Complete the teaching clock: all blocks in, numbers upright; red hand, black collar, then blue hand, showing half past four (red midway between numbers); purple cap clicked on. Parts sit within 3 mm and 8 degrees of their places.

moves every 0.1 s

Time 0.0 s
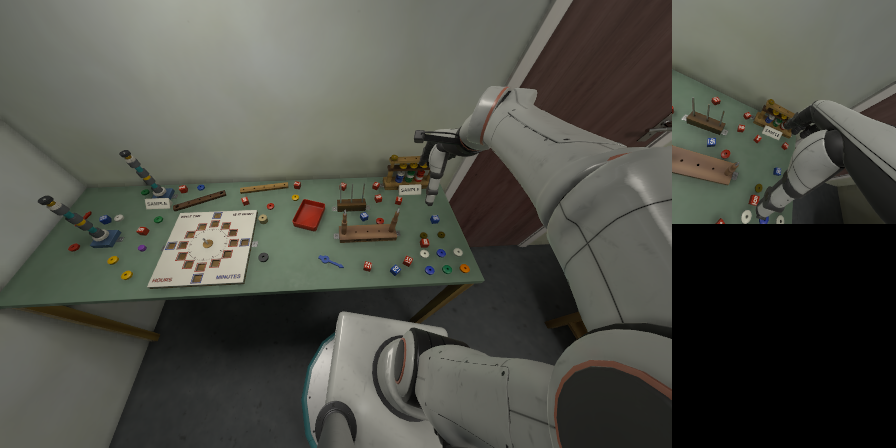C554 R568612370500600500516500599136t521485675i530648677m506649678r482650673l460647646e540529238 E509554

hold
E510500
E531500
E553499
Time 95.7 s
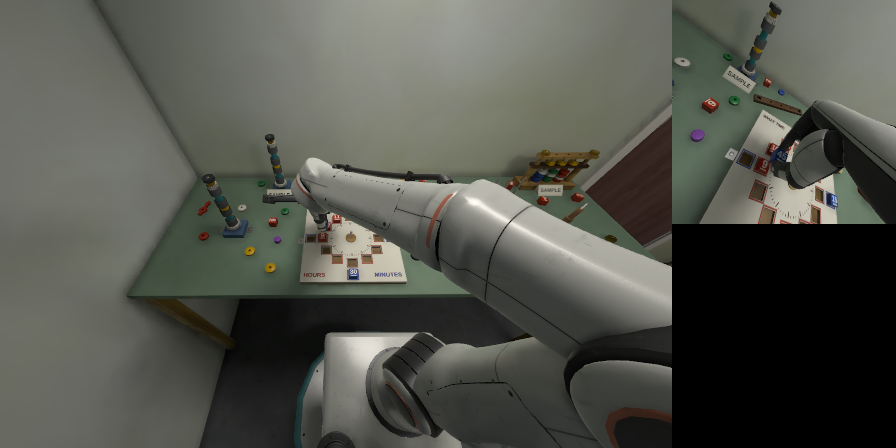C550 R488632361502600500506500600008t521546677i522588678m510564590r485561580l469559572e547530248 E500550

R466512495500494502500
R475515496500495502500
R486518497
R494517499500498501500
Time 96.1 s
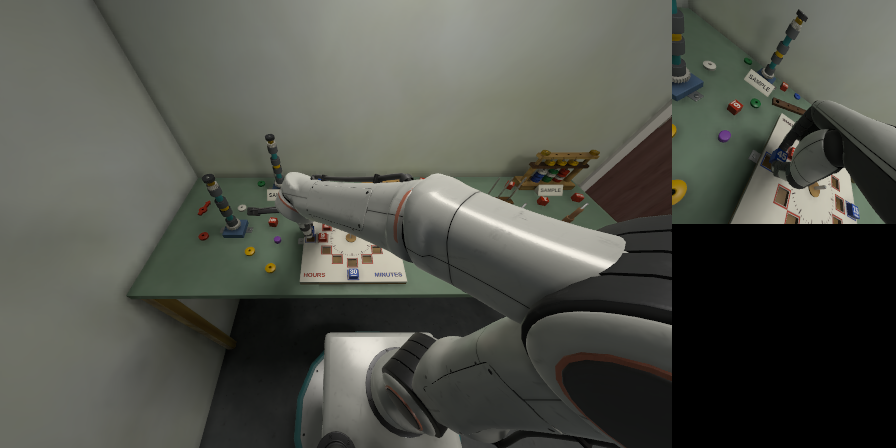C550 R479638359501600500500500600008t521546677i522588678m510564590r485561580l469559572e543529254 E500550

R498513499500499501500
R500507499
hold
R501500500
hold
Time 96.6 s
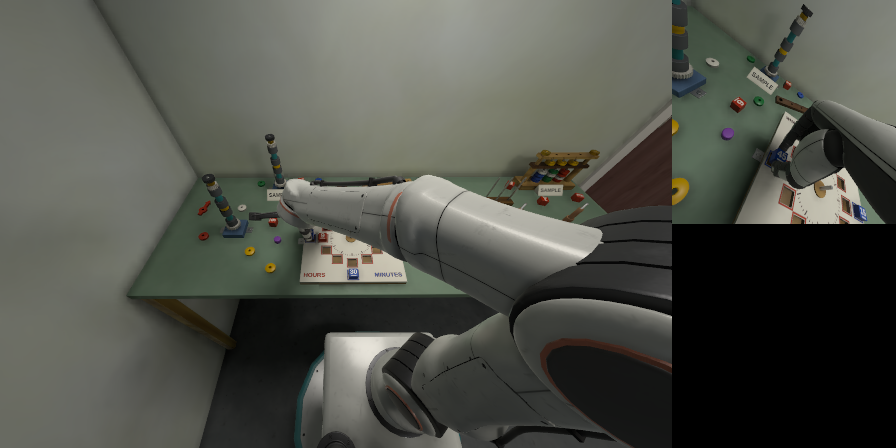C550 R478641359500600500499500600008t521546677i522588678m510564590r485561580l469559572e542529255 E500550

hold
hold
hold
R502500500
hold
hold
R501499500
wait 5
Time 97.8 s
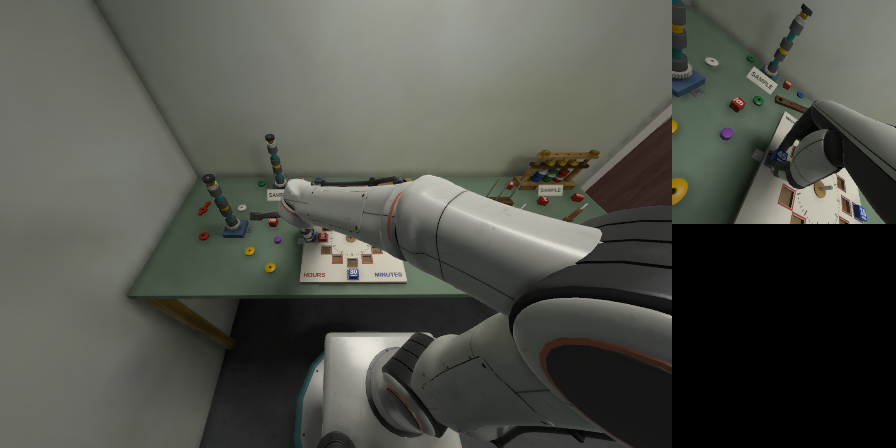C550 R479641359500600500499500600008t521546677i522588678m510564590r485561580l469559572e542529255 E500550

R501502500t502515496i502484495
R501505500
R501506500
R501505500
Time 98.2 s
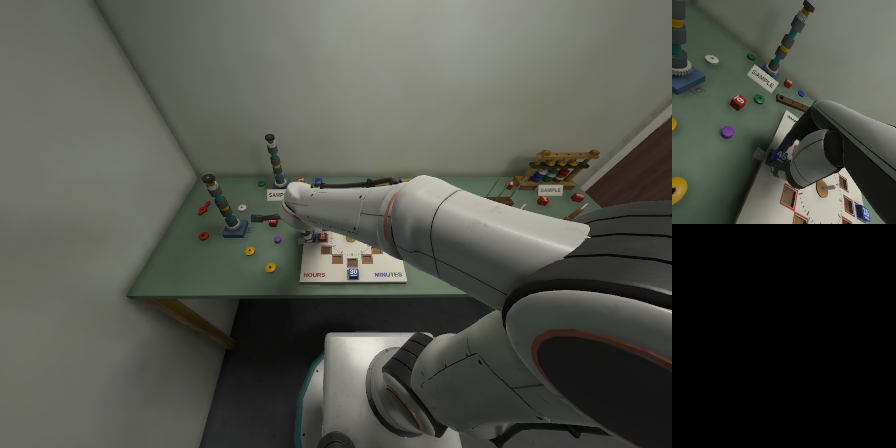C550 R479644359500600500499500600008t522546677i522588678m510564590r485561580l469559572e541529256 E500550

R501504500
R501503500
R501503500
R501504500
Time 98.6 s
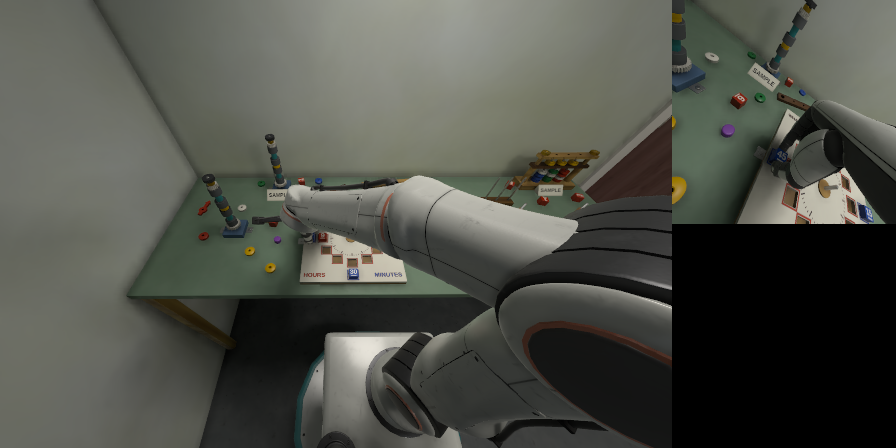C550 R479645360500600500499500600008t522546677i522588678m510564590r485561580l469559572e541529257 E500550

hold
R500501500
hold
hold
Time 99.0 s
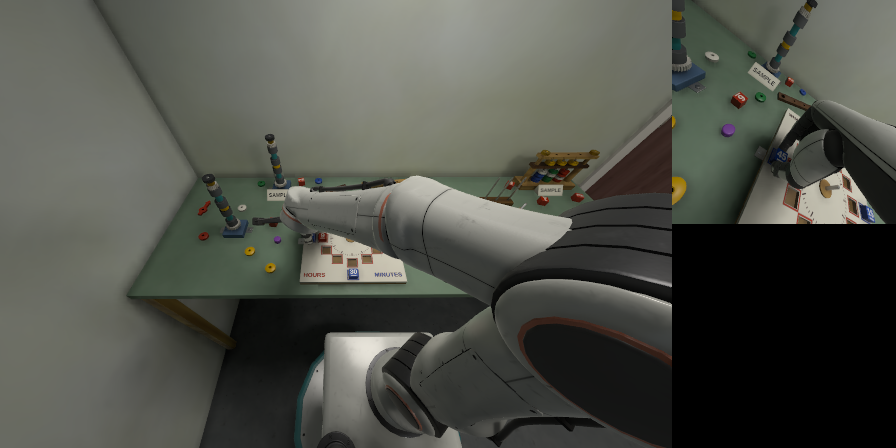C550 R479646360500600500499500600008t522546677i522587678m510564590r485561580l469559572e540529257 E500550

R501500499
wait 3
Rt501508498i501492498
R501499500t500501500i500499500
Rt500499500i500501500
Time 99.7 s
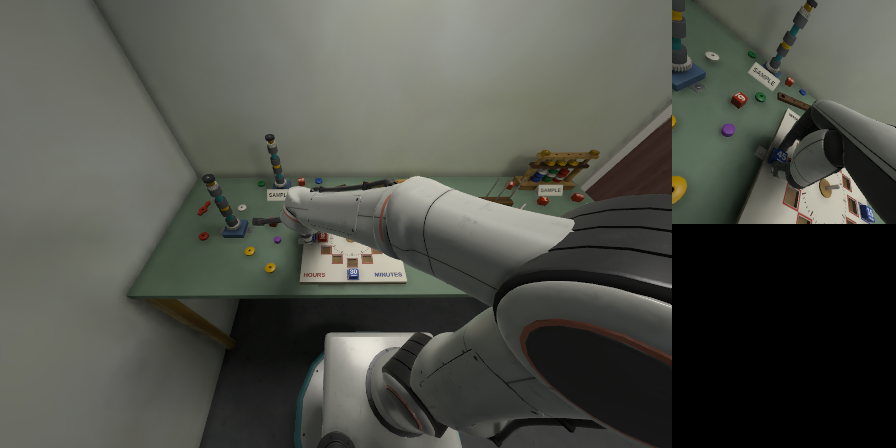C550 R479646359500600500499500600010t522545677i522588679m510564590r485561580l469559572e540529257 E500550

Rt500499500i500502500
Rt500498500i500502500
Rt500498500i499503500
Rt500492499i499508499m500498504r500497504l501498504
